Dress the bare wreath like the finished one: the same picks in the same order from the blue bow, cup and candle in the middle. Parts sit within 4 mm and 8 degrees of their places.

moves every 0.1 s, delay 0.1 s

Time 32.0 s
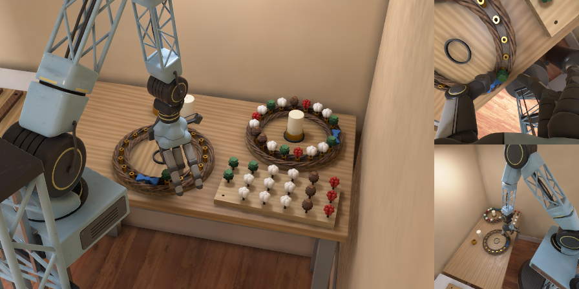C540 R478794580500600500547500412043t500466676i530621660m500532677r470621660e460613557

R548493486e530499477
R550498486i500503497r500503497
R549501486
R550501487
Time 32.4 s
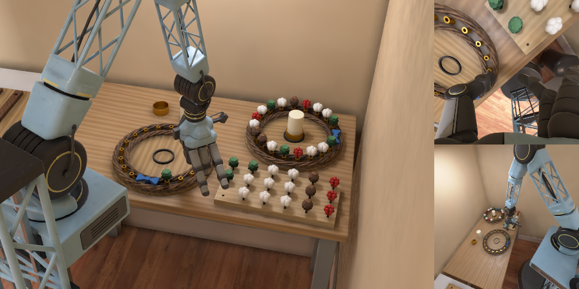C540 R497790575500600500547500412043t500466676i530621660m500532677r470621660e471611547

R549501486
R548500486
R542501488
R534502491
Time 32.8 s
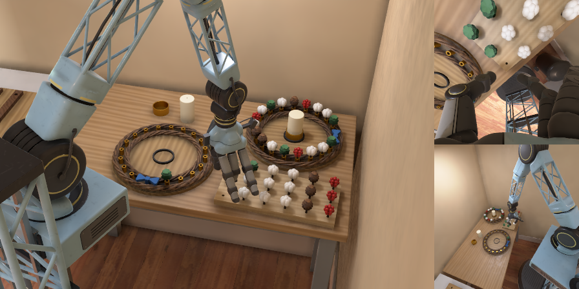C540 R517790569500600500547500412043t500466676i530623659m500532677r470623659e483614541

R524503493
R517502495
R510502497
R505502499
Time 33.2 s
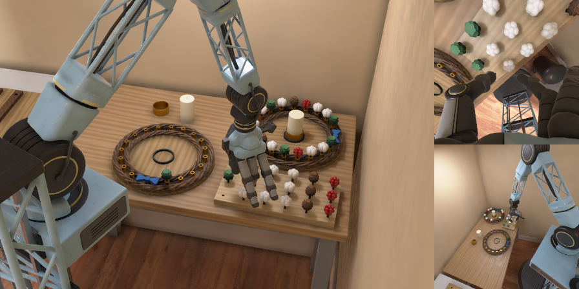C540 R528791566500600500547500412043t500466676i530623659m500532677r470623659e489617538

hold
hold
hold
R500511500
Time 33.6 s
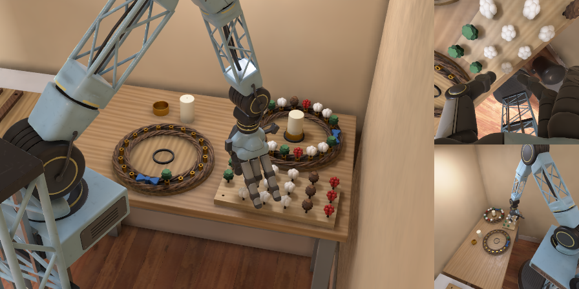C540 R529792566500600500547500412043t500466676i530623659m500532677r470623659e490618538

R500522500e514516506
R500529500
R500527500
R499520499
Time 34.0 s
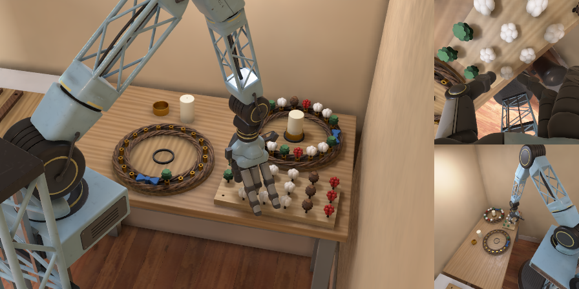C540 R530800566500600500547500412043t500466676i530623659m500532677r470623659e494623540

R500512500
R500505500
hold
hold
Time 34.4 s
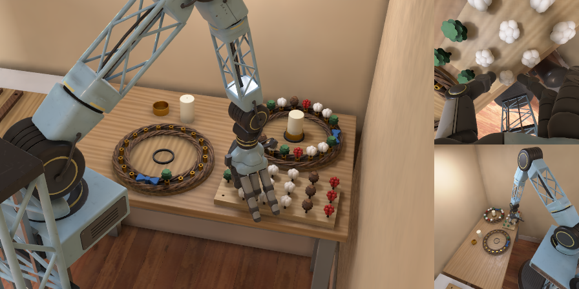C540 R529805566500600500547500412043t500466676i530623659m500532677r470623659e497627543

hold
R500500499t500501500i500502498r500502498
R500501499t500504500m500496500
hold
Rt500504500
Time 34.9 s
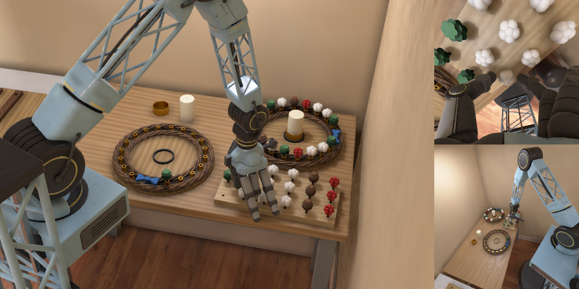C540 R529805565500600500547500412042t500467676i530622659m500532677r470622659e497627543

Rt500504501m500496501
R500498500t500504501
R500492500t500504500m500496500
R499485501t500506500m500495500
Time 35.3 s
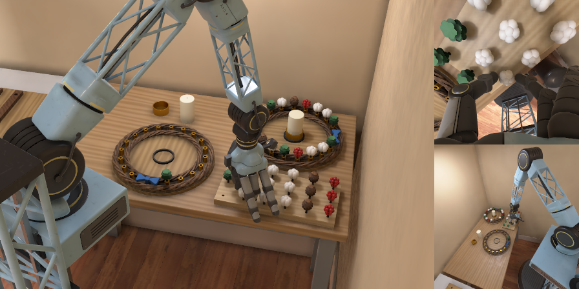C540 R529805565500600500547500412033t500471676i530622660m500527678r470622660e497627542

R496475502t500501499m500498499
R490470504t500509497i500501499m500486496r500501499
R477470510t500517493i500498502m500473489r500498502
R464476515t500523491i500494505m500465485r500494505
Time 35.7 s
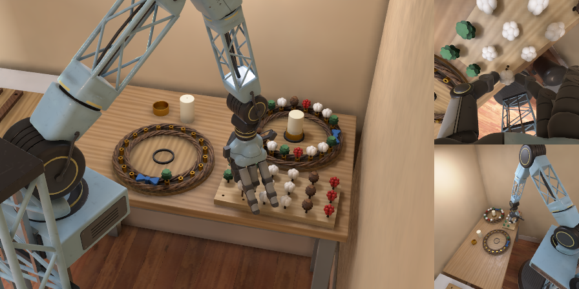C540 R528796566500600500547500412029t500473676i530621660m500526678r470621660e491620540

R455486519i500492506r500492506
R452493520i500491506r500491506e471490515
R452498520i500493505r500493505e473494516
R453499520i500492505r500492505
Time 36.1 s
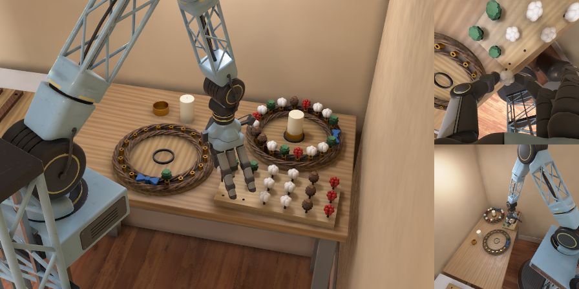C540 R511790573500600500547500412026t500475675i530613667m500524678r470613667e478613544

R452501520i500492505r500492505
R453503519
R460505516i500494503r500494503
R469507513i500495503r500495503
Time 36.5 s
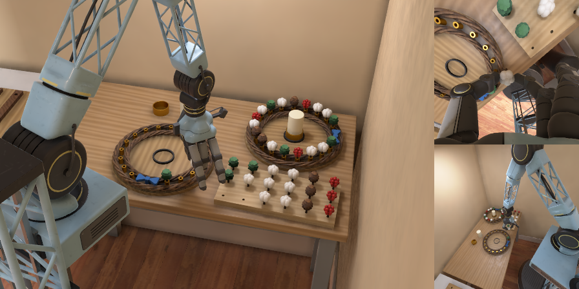C540 R492790581500600500547500412026t500475675i530604672m500524678r470604672e466612552

R482509508
R491511503i500496502m500466485r500496502
R497509501
R499505500
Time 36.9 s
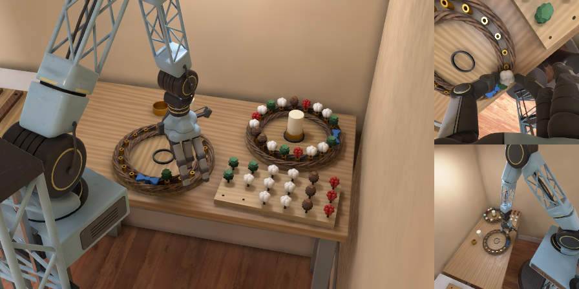C540 R483793585500600500547500412026t500475675i530600675m500524678r470600675e461614557

R500502500
Ri500498500r500498500
hold
hold
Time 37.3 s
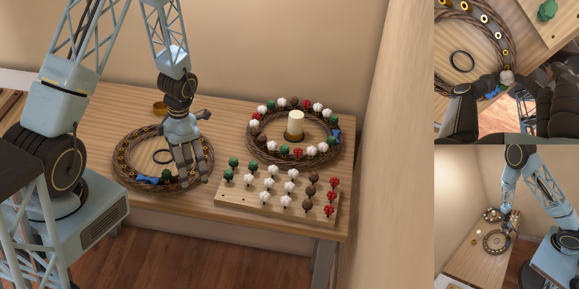C540 R482795585500600500547500412026t500475675i530597676m500524678r470597676e462615558

R500503499
R500506499
R500509499
R500509500
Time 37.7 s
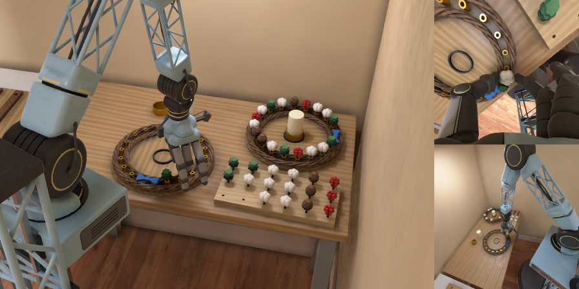C540 R482796585500600500547500412026t500475675i530595676m500524678r470595676e463616559

R500506499
hold
R500500500
R500500500
hold
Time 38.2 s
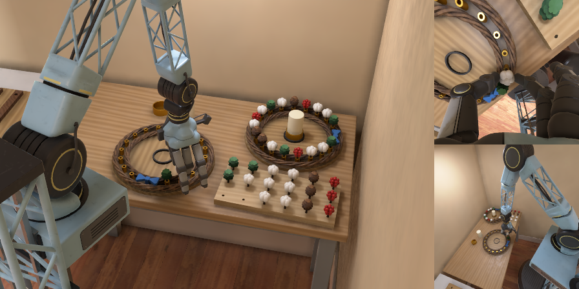C540 R482799585500600500547500412026t500475675i530595676m500524678r470595676e464618560

Rt500521492i500499501m500468486r500499501
R500504500t500510497m500484495
R500511500t500499500i500500499m500499500r500500499
R500513500i500500499m500501500r500500499
R500508500t500499500i500501499r500501499
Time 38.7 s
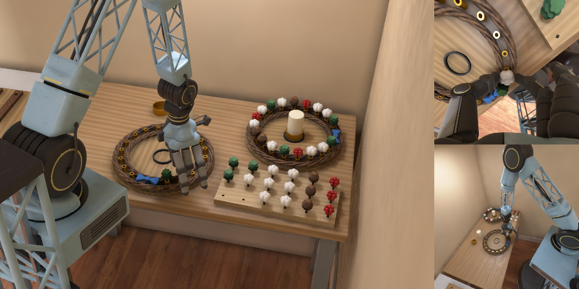C540 R482801585500600500547500412028t500474675i530595676m500525678r470595676e465619562

R500503500i500501500r500501500
Rt500499500m500500499
R500499500t500495500i500504499m500504500r500504499
R500498500t500492500i500516492m500506500r500516492
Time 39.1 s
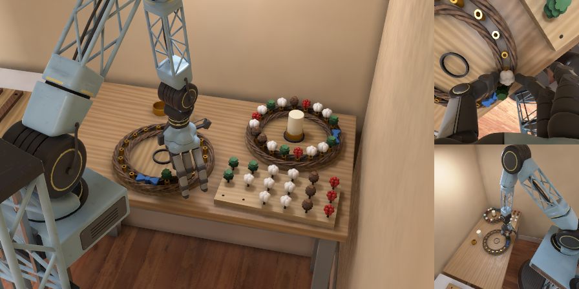C540 R482803585500600500547500412031t500472676i530596675m500527678r470596675e466621563

R502492499i500520488m500506500r500520488
R505484499t500496500i500518488m500503500r500518488
R513477495t500499500i500515489r500515489
R523474491i500510492r500510492
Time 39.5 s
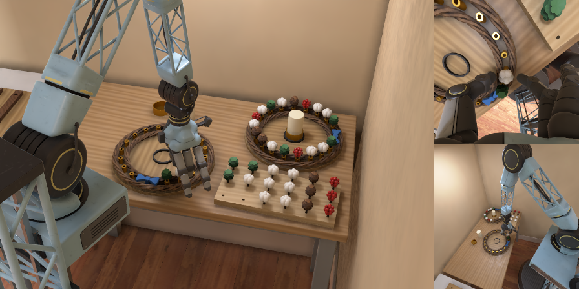C540 R483800585500600500547500412044t500465676i530613666m500532678r470613666e465619561

R536478486i500507495r500507495e515486472
R546485483i500503497r500503497e525492472
R552493480e531499475
R553497480i500501499r500501499e531504478
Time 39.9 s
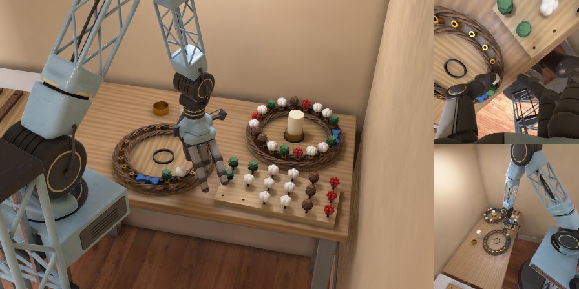C540 R496791580500600500547500412044t500465676i530624658m500532678r470624658e470613550

R553500480e531506480
R552500480e530507480
R553501480
R553501480
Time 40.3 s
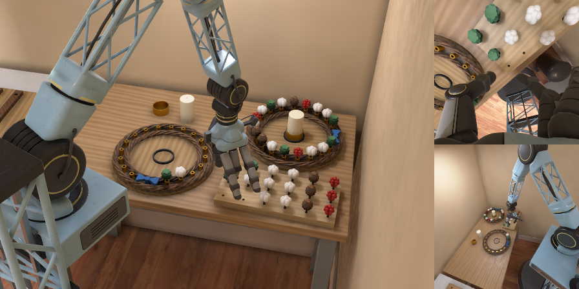C540 R518790571500600500547500412044t500465676i530625656m500532678r470625656e483615541

R548501481
R540501484
R530502488
R521502493
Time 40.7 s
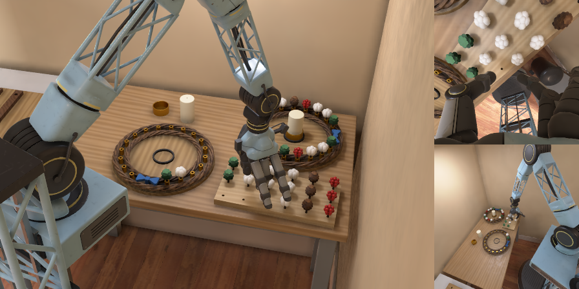C540 R537791564500600500547500412044t500465676i530625657m500532678r470625657e494619534

R513503495
R507503497
hold
hold
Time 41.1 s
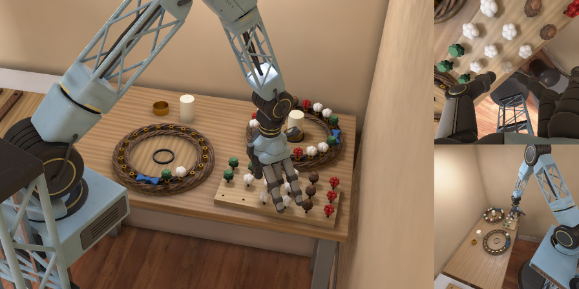C540 R544792561500600500547500412044t500465676i530625657m500532678r470625657e497621533

hold
R500501500
R500511500
R500521500
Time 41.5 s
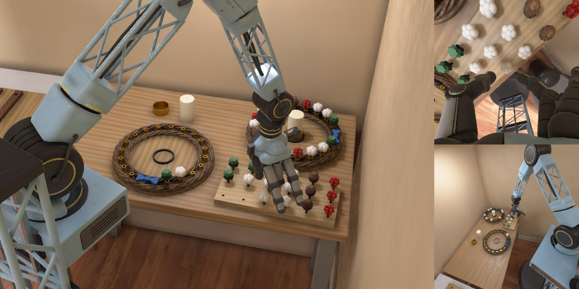C540 R544792561500600500547500412044t500465676i530625657m500532678r470625657e497621533

R500528500
R500527500
R499520500
R500512500
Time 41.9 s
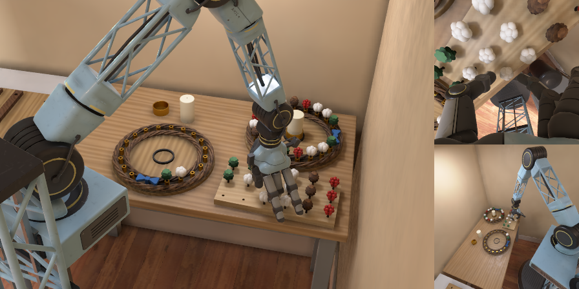C540 R544802561500600500547500412044t500465676i530625657m500532678r470625657e502628536

R500505500
hold
hold
hold
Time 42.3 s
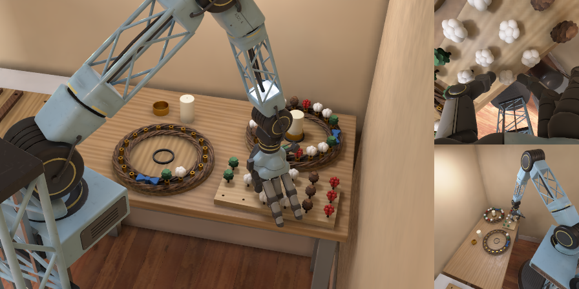C540 R544805561500600500547500412044t500465676i530625657m500532678r470625657e504630537

hold
hold
hold
R500501500t500503500m500497500
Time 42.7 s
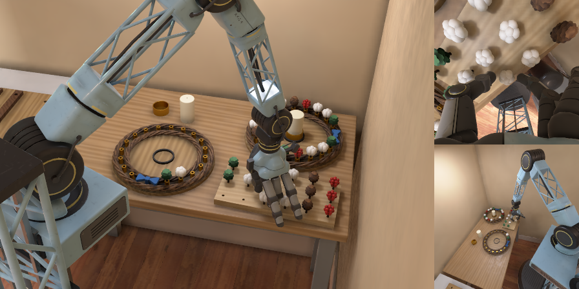C540 R544805561500600500547500412044t500465676i530625657m500532678r470625657e503630537

Rt500505500m500495500
hold
Rt500505500m500495500
Rt500505500m500496500
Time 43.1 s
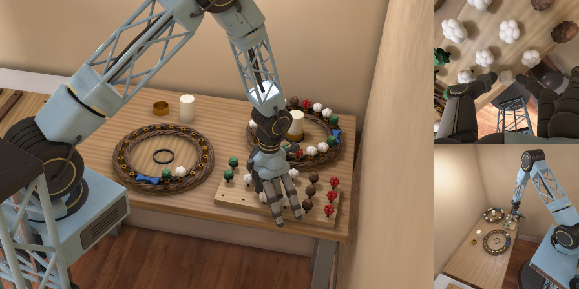C540 R544805561500600500547500412036t500469676i530625657m500529678r470625657e504630537

R500498500m500496500
R500492500t500505500m500495500e498494494
R499485500t500504499i500499501m500493498r500499501
R496476501t500512496i500493506m500480493r500493506
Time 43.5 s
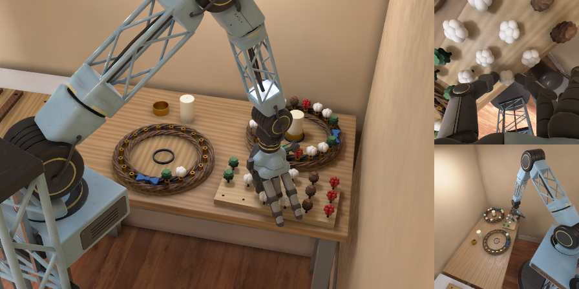C540 R544804562500600500547500412030t500473676i530625657m500526678r470625657e503630537

R489470505t500520492m500468486
R478470513t500521491i500493506m500467485r500493506
R466476519t500523491i500492506m500466484r500492506
R458486523i500492506r500492506
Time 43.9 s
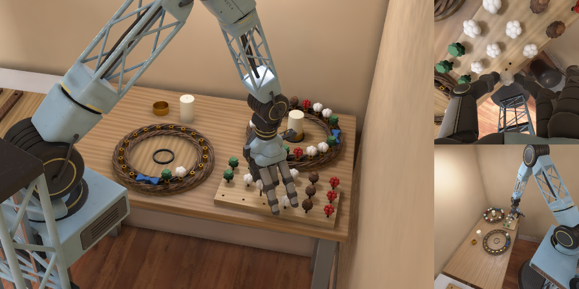C540 R540793564500600500547500412026t500474675i530619662m500524678r470619662e496621535

R456493525t500522492i500492506r500492506
R455498526i500492505r500492505
R455500526i500492505r500492505e476495519
R455500525i500492505r500492505
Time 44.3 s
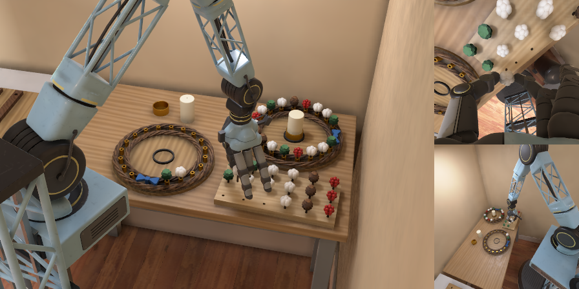C540 R523789573500600500547500412026t500475675i530610669m500524678r470610669e483616542

R455500525i500492505r500492505
R455501525
R456503525
R463505521
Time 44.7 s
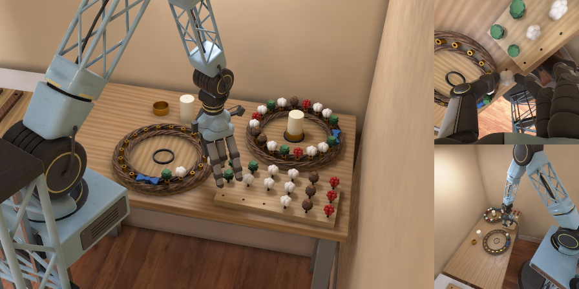C540 R504790584500600500547500412026t500475675i530601674m500524678r470601674e472614550

R471507516
R482509509
R491511504
R498509501
